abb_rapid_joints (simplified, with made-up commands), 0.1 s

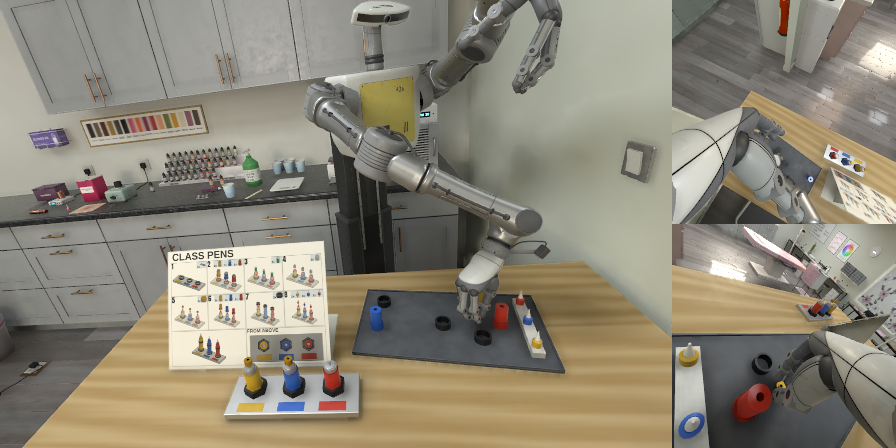R joints 74 23 -94 53 -113 90 -40, 669 -170 38, 0 0 -100, 1 -100 0, 7, tips 17 39 134, 26 62 135, 7 63 135, -11 46 61. L joints 110 2 -31 33 71 -101 81, 693 -203 585, -43 -54 -73, -79 -17 59, 104, tips 9 10 133, 25 -112 135, 6 -113 135, -11 -113 131. Torso joints 894. Base. Camera 1109 -708 593, -83 38 -40, 46 88 -12
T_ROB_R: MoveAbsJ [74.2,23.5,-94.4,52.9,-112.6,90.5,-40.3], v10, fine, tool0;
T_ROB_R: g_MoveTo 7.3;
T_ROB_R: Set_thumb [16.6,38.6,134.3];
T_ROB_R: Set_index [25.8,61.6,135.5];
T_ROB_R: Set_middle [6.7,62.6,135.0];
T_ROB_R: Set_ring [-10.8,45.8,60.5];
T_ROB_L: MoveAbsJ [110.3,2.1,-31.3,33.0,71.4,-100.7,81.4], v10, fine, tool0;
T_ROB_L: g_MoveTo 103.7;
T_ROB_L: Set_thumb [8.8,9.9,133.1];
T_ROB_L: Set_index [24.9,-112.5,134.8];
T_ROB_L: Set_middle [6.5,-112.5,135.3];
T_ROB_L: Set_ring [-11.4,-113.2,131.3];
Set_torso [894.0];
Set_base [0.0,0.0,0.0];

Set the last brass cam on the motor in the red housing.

T_ROB_R: MoveAbsJ [75.2,29.8,-95.3,60.4,-113.0,89.6,-41.2], v300, fine, tool0;
T_ROB_R: g_MoveTo 0.0;
T_ROB_R: Set_thumb [16.6,43.6,132.3];
T_ROB_R: Set_index [24.8,58.6,134.5];
T_ROB_R: Set_middle [6.7,60.6,134.0];
T_ROB_R: Set_ring [-10.8,45.7,60.4];
T_ROB_L: MoveAbsJ [110.4,2.0,-31.4,32.8,71.4,-100.7,81.3], v10, fine, tool0;
